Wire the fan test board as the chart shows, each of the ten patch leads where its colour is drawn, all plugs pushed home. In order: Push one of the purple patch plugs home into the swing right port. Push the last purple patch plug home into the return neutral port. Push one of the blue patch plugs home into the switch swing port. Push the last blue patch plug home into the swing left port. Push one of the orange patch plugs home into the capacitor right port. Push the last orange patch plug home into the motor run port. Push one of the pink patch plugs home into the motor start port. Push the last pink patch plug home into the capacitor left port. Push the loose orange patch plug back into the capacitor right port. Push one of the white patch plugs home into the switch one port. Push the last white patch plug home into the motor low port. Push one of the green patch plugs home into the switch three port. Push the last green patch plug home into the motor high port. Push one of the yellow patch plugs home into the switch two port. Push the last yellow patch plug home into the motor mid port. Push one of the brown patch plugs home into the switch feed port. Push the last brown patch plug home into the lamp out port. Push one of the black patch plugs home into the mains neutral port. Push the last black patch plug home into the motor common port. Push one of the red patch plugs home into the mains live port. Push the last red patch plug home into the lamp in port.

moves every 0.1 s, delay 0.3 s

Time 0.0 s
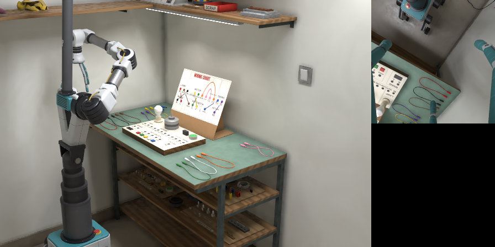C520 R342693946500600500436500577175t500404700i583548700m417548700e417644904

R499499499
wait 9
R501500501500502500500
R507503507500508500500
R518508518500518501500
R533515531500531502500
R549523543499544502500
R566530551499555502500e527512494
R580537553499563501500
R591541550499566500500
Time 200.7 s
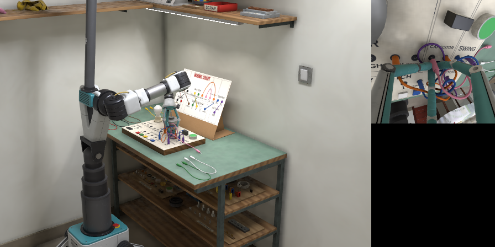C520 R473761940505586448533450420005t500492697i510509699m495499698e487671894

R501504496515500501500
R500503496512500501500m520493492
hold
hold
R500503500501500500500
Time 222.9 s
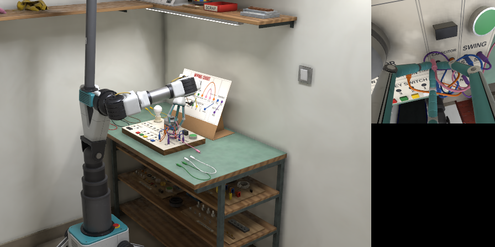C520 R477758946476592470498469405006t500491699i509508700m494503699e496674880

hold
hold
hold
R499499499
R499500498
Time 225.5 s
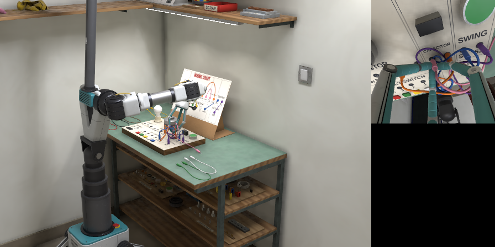C520 R477759941466590474489468406005t500492698i507510700m494502698e500678872

R492485501495503485500e490475512
R497489498496502490500i486485493e493482507
R500494495498501494500i485487493m513494495
R501497495
hold
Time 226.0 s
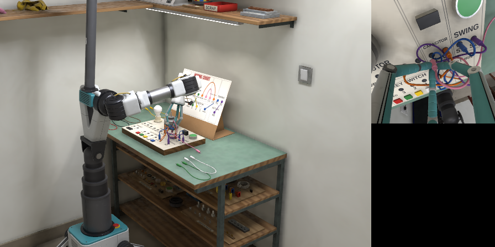C520 R476755942479593471481467408005t500491699i508509700m494502698e497670875

hold
hold
R500500500
R501502500
R502504500
R501506500
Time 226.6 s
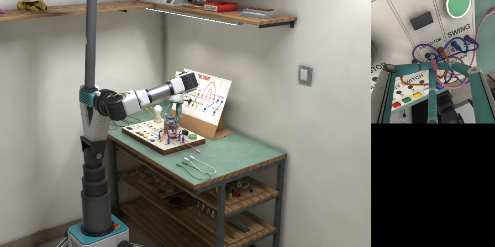C520 R476753940484594469478466408005t500491698i508509700m494502698e497667875

R500506500
R499505500
hold
hold
hold
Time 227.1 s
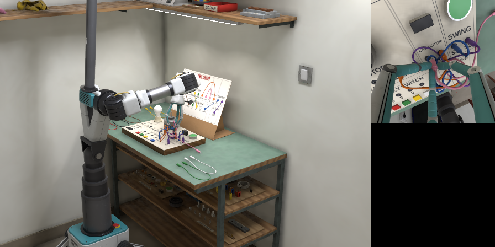C520 R477755940483594469478466409005t500491698i508509700m494502698e497668875

R498500500
R498502501
R498504501
R499505501
R498504501
R496502501
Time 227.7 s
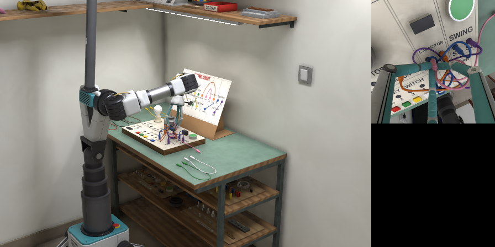C520 R477757940483594469478466408005t500491698i508509700m494502698e497668875

R494500502
R493500503
R493499503
R494500502
R496500501
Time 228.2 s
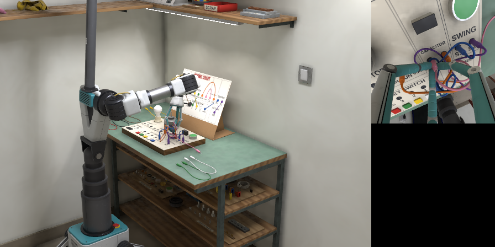C520 R476758941484594469478466408005t500491698i508509700m494502698e497669876

R497501500501500500500
R498502499503500499500
R498503497505500498500
R497502497506500498500
R497502497506500498500t500512496i485486493m514494494
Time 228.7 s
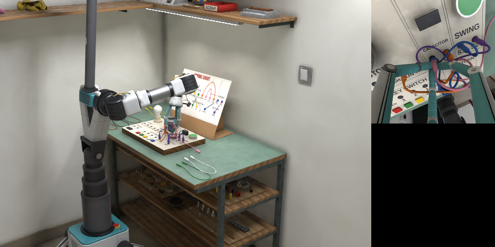C520 R475759941484594470478467408005t500491698i508509700m494502698e497670877

Rt500514495i483485491m516493493
Rt500515495i481483491m518491492
Rt500516494i480483490m519491491
hold
R498501499
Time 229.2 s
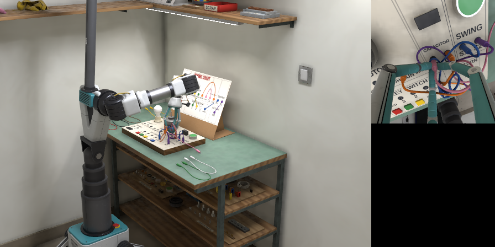C520 R475760941486596477478474406005t500492698i507510699m494502698e498669872

hold
Rt500518493i478481488m522490489
R499501499t500520492i475479487m525488488
R499502499t500521492i475479486
R499504498m526489488
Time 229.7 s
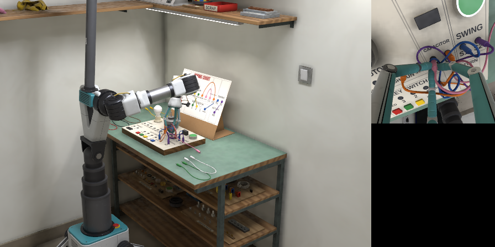C520 R474760941486596477478474406004t500492698i506510699m494501698e498669872

R499505498
R499506497
R499506497
R499503499t500515494i490485493m522493491
Rt500497502i509497504m502506502
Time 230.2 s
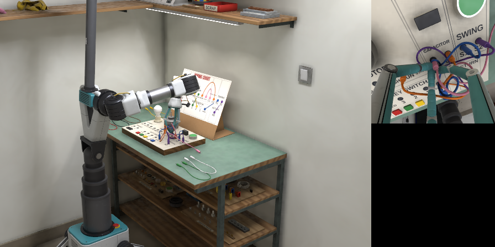C520 R475761941486596477478474406000t500495698i496507696m495498697e499669872

R499501500t500500502i507496504m504505502
Rt500502501i505495503m505503501
Rt500505500i498495501m507500500
Rt500506499i496495499m508499499
Rt500507500m509498499
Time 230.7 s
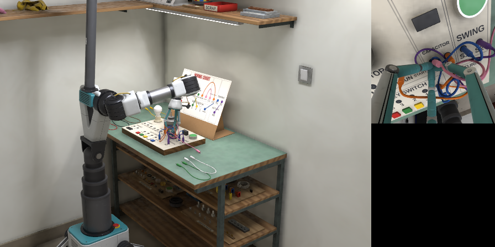C520 R475763940486596477478474406000t500493700i502504700m492501700e499670871

Rt500506498i492494496m510496496
Rt500512495i484489493m518492492
Rt500514494i482488492m520491491
Ri483488492m519491492
Rt500512495i485489492m517492492
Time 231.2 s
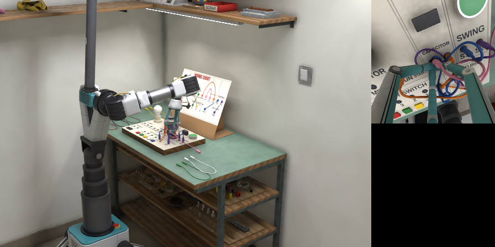C520 R475763940486596477478474406000t500495701i503504701m494502702e499670871

R498498500t500502497i496495495m507498495
R498496500t500491499i508502498m495505498
R499495500t500486500i513505499m491508499
R499495500m491507500
R500496500
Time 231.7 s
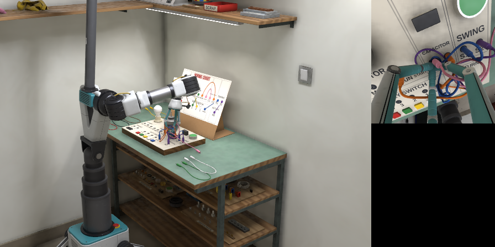C520 R475762940486596477478474406000t500493699i504504699m493502699e499670871

R500496500i503502500
R501496500i502501500
R502496500
R504497500
R506497500
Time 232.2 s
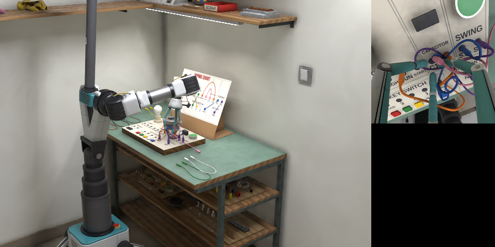C520 R475761940486596477477474406023t500481700i515509699m484509699e499669871

R507498500
R507499500
R505499500
hold
hold
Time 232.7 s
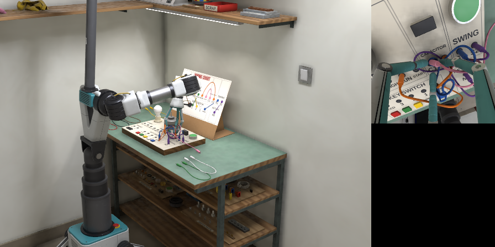C520 R478760940486596477477474406024t500481700i516509699m484509699e499669871

hold
hold
R500499500502501503500t500502499i499500500m501500500
R502499499504502506500t500501499
R505499497507504510500t500501500
